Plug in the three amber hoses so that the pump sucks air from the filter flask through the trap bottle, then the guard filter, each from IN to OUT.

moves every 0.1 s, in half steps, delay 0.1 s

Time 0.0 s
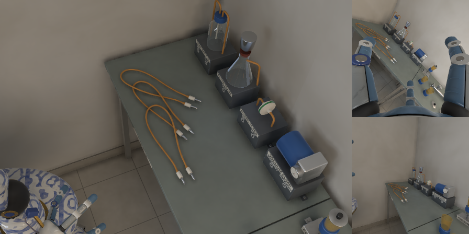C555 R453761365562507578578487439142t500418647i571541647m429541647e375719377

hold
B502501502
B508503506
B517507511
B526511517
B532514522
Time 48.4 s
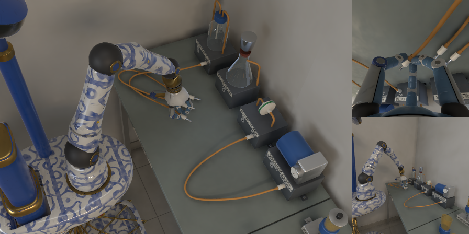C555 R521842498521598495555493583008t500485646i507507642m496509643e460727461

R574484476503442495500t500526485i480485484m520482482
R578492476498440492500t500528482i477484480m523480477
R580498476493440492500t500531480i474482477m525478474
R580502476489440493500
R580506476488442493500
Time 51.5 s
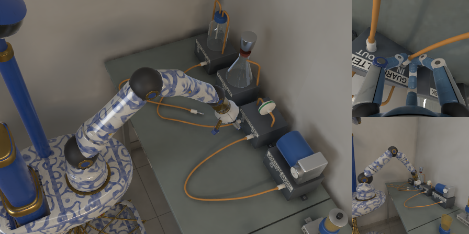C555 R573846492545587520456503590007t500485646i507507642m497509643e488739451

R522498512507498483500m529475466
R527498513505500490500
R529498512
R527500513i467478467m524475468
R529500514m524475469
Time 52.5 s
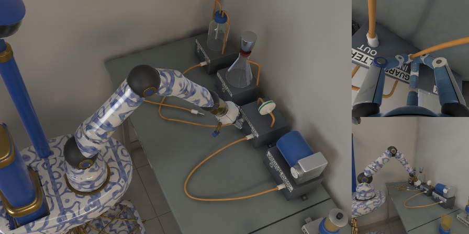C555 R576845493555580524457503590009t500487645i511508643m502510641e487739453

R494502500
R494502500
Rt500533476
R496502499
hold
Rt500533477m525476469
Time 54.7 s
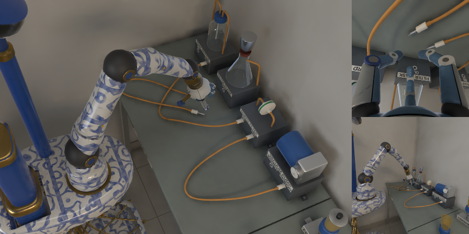C555 R541836513531593519486484598038t500473646i524514646m476514647e470730458

R406502583510532518500e460502541
R405506581506532519500
R407514580495532518500
R411522579484534517500
R415528578477534515500
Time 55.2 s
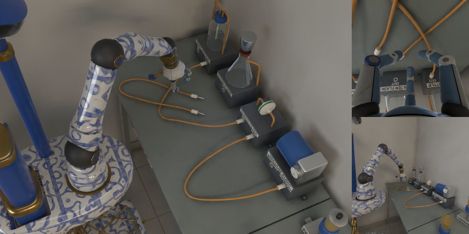C555 R515838535521597512520483597038t500473646i524514646m476514647e460732471

R423530571474532512500
R441524553480524508500
R462516534487516504500
R481508514494508502500
R495502504
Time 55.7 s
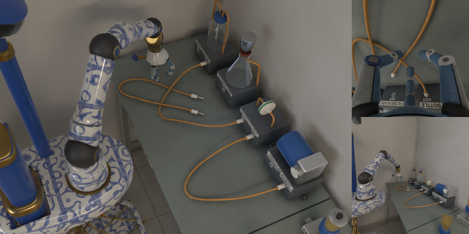C555 R498844549513599490542503591038t500473646i524514646m476514647e455745490

hold
hold
R502510501
R503520503501500502500
R503528503
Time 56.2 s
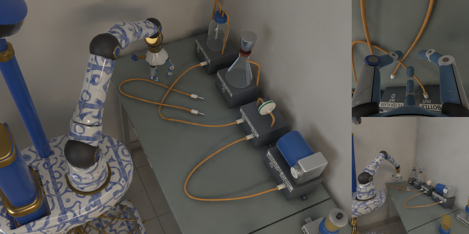C555 R498846549513599490542503591038t500473646i524514646m476514647e455746491

R503532503
R502530501
R504524499
R503522497500500500500
R501522498
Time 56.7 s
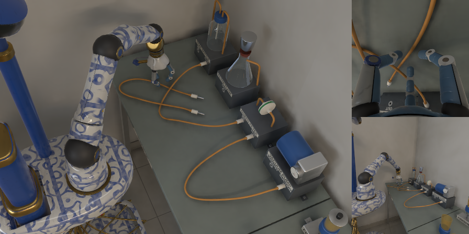C555 R499853550512599491543503590038t500473646i524514646m476514647e456750494

R501516498
R501514498t500503500i499500501m503498500
Rt500505500i498499501m505497499
Rm505497500
Rt500505500i500500503m505497500
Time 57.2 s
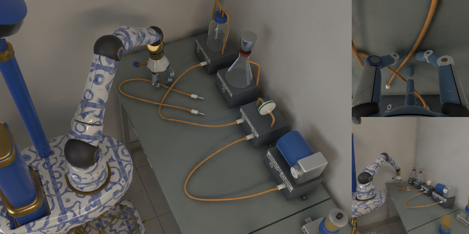C555 R499856550512599491542503590030t500477646i518510644m479512647e457751494

Rt500505500i501500503m504498500
R503508497t500505500i501500503m505497500
Rt500505500i500500503m505497500
Rt500505500i500500502m505497500
Rt500505500i500500502m505497500
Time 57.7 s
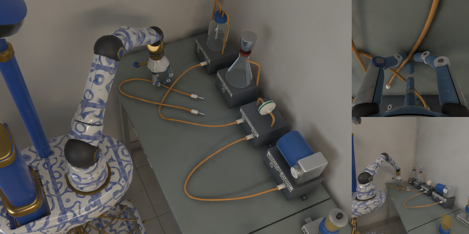C555 R499856549512599491542503590016t500484646i514508644m486508647e457751494

Rt500505500i499500502m505497500
Rt500505500m505497500
Rt500505500i499500502m505497500
Rt500505500i498499502m506497499
Rt500506499m507496498
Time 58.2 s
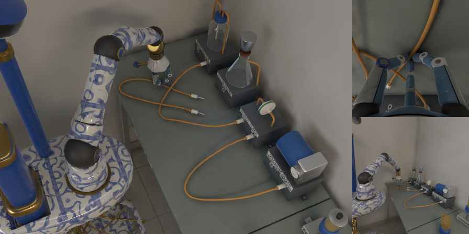C555 R499856549512599490543504590008t500488647i512507646m490505648e457751494

Rt500507499i497498501m503498498
Rt500504498i499500500m505498497
Rt500509496i493496497m512494494
Rt500514493i487493493m517490490
Rt500517491i483490490m520488487
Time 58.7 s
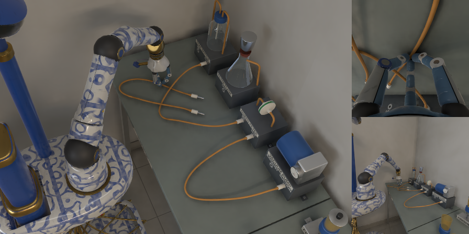C555 R499856549512599490542504590005t500489648i510506646m493505647e457751494

R502508501
R501506502500498500500
R494502506500492500500
R487498512502482499500
R475496522502468501500
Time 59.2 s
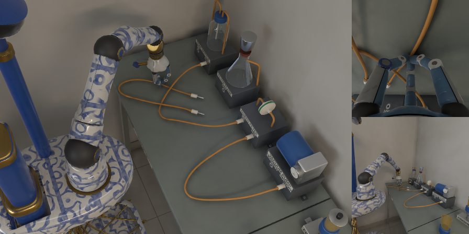C555 R498856550512599490539504592000t500490648i505505645m494505647e457751494

R465496529501456502500
R460498533501452502500t500512494i493495496m513491492
R458500534502450501500t500509496i498497498m509493495
R460498535502448499500e485500505
R460498533500448500500t500510495i496496497m510493494
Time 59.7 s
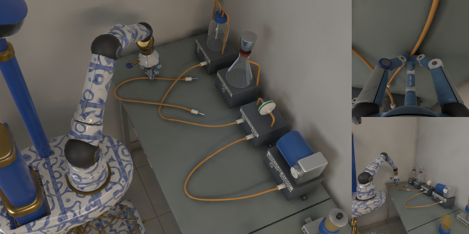C555 R488855558514599497497503600000t500490648i506505645m495505648e455750494

R460500533500448500500t500509496i497496498m509493494
R463500530501454498500t500510495i495495497m511492493
R472498523501466498500t500509496i497496498m509493494
R482498516500478500500
R494500506500488500500
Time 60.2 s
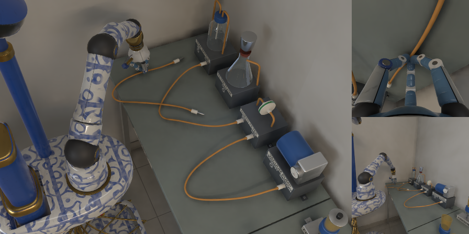C555 R479855566515599503458504591000t500490648i506505645m495505648e452751496

hold
hold
R500498500
hold
R500502500t500502497i502499499m503497496
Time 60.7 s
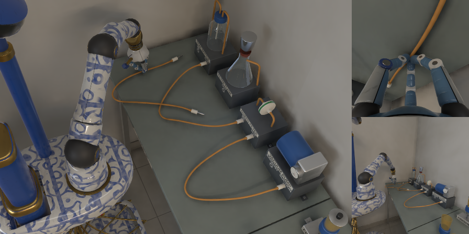C555 R478855567515599504455504589000t500491648i506505645m495505648e452751496

R500504500t500491499i511504501m491503499
Rt500484499i516508502m483508499
Rt500484500i515508502m483509500
R500496500
R500492500i507504501
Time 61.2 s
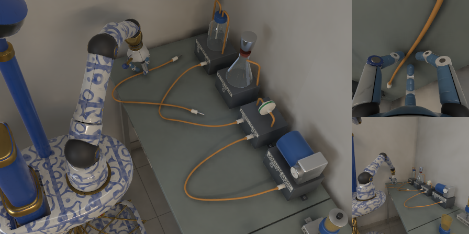C555 R478855567515599504455504589031t500475647i519511646m480512646e452751496

R500484500
R502474499i501501500
R511466503
R524466510501496498500i499499500
R546476520503492495500
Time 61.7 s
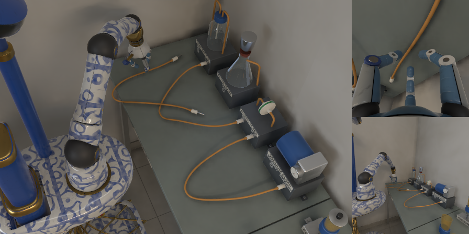C555 R480849567515599504454503589039t500473647i524514647m477514646e452749494

R565488528504490493500
R576496531505490490500
R579498533505490490500
R579498533505490490500
R577498533505490490500
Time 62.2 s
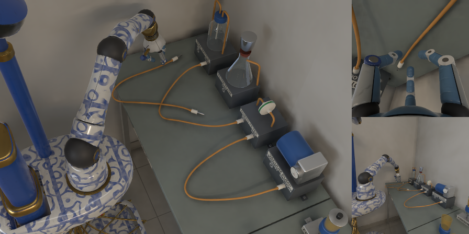C555 R499846576522597509447504584038t500473647i523513647m477514646e459755497

R563498527505490490500
R545498518504494493500
R523498508
hold
R500500500
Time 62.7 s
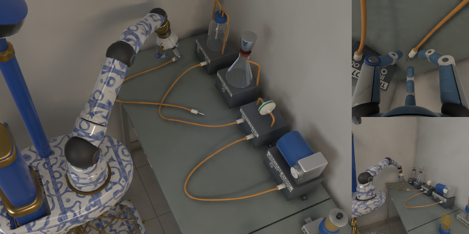C555 R511846581527595513442505581038t500473647i523513647m477514646e465763499

hold
R498502501502498499500t500502500i498499500m501499500
R495508506502496499500t500504499i496498499m503498499
R493516511502496499500t500511496i487493494m512493495
R491526513501496498500t500502499i497499499m502499499
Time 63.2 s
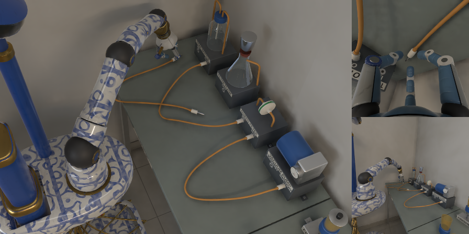C555 R511847582527595515441504580033t500476646i521512646m478512646e465763499

R493532512501494498500t500497502i503502502m498501502
R501532510t500494502
R506528505t500497501
R505522503
R505516503
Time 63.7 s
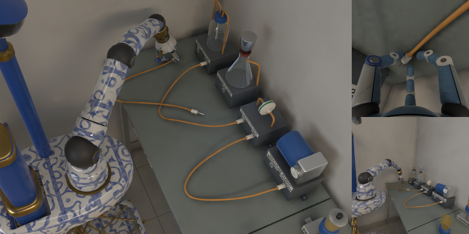C555 R510855584527595516438504579032t500475646i519512646m479512647e465768502

R505514503i504502501
Rt500505500i500500502m505497500
hold
Rt500505500m505497500
Rt500505500i502500503m505497500
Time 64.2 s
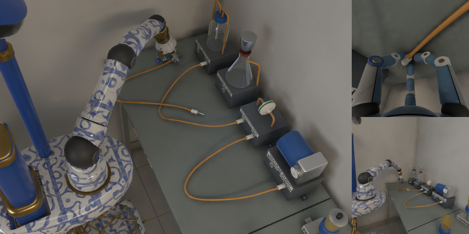C555 R510856585527595517438504579022t500479646i514508643m483510647e466769502

Rt500505500i502500503m505497500
Rt500499500i501500503m501500499
Ri503501503
Rt500513494i492495496m516490491
Rt500526487i481488486m529483480
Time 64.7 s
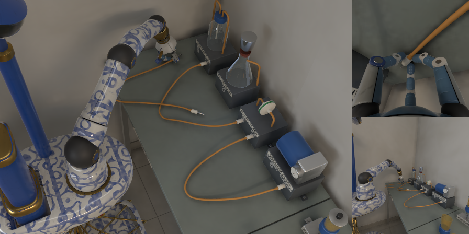C555 R511856585527595517438504579017t500480647i510507644m485509646e466769502

Rt500532480i472483475m534479470
R500500500t500530481m528479473
R500492500
R500476500501500502500
R499456498505500503500t500525486i479486483m520482482
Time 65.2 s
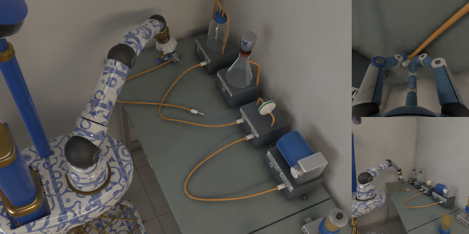C555 R511855585527595516438504579008t500484646i508507642m497509642e466769502

R501448498507500502500t500521489i482488487m516484486
R501452498507498502500
R500468500505498503500
hold
R500496500
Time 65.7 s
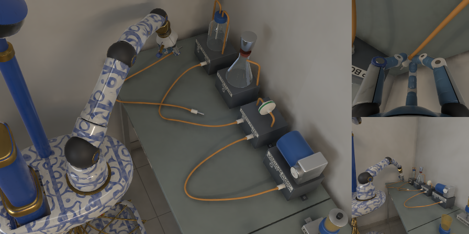C555 R511844585525594522438499578008t500484646i508507643m497509643e466762498

hold
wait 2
B500501500
B500503500
B499505500
B499506500
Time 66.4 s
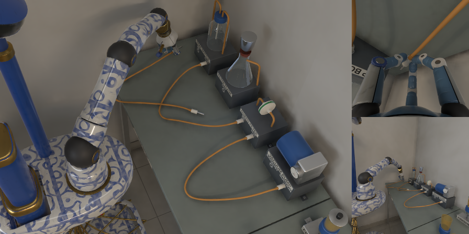C555 R511844585525594522438499578008t500484646i508507643m497509643e466762499

B500507500
B500508500
B499509500
B499509500
B499509500
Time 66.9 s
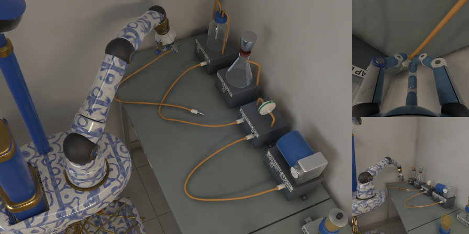C555 R509844589525594522438499578008t500484646i508507643m497509643e464762502

B499510500
B499511500
B499510500
B499509500
B499509500
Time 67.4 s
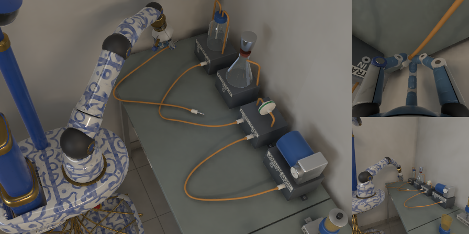C555 R506844594525594521438499578008t500484646i508507643m497509643e461762507

B500508500
B500507500
B500506500
B499505500
B499503500
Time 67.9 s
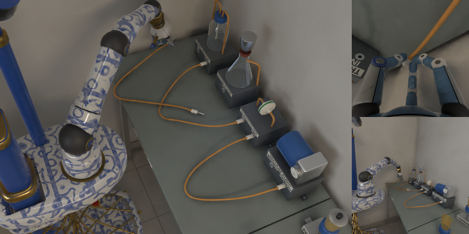C555 R504844597525594522438499578008t500484646i508507643m497509643e460762511

B500502500
hold
hold
B500502500
B499503500
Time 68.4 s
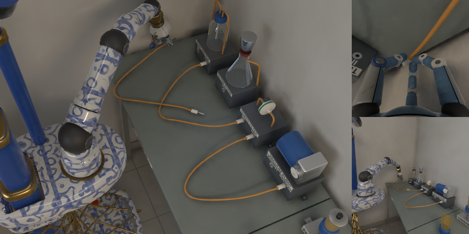C555 R504844598525594521438499578008t500484646i508507643m497509643e459762512

B499504500
B500504500
B500504500
B500505500
B499505500
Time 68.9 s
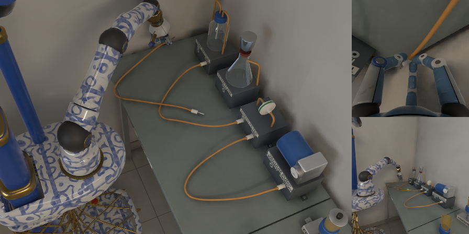C555 R503844600525594522438499578008t500484646i508507643m497509643e458762513

B499505500
B500504500
B500503500
B500503500
hold
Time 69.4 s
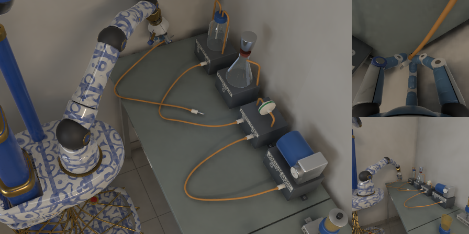C555 R501844602525594521438499578008t500484646i508507643m497509643e457762515

hold
hold
hold
hold
hold
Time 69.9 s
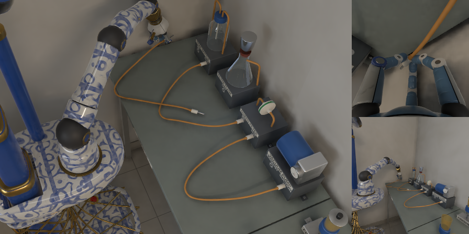C555 R501844602525594522438499578008t500484646i508507643m497509643e457762516

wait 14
R511496486502504501500
R524494468503510503500
R545490442504518505500
R559488426504524505500
R565488424497528503500
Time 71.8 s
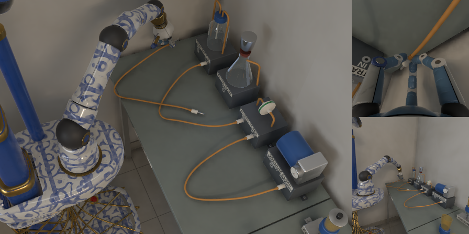C555 R509843594525594522446495584008t500484646i508507643m497509643e459757512

R562494435492526500500
R555506460492518500500t500525486i479486483m520482482
R541516483494510500500t500522488i482487486m517483485
R529518498
R516512504i481487486
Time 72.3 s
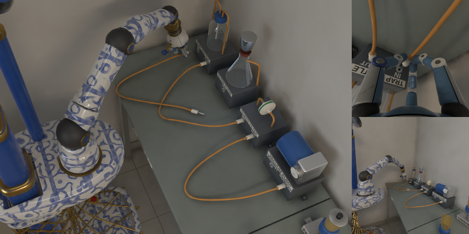C555 R523844582527595512461499592008t500484646i508507643m497509643e464756508

R507506502
hold
hold
hold
R503500503t500525485i478485482m520481481
R506500506t500526485i477485481m521481480
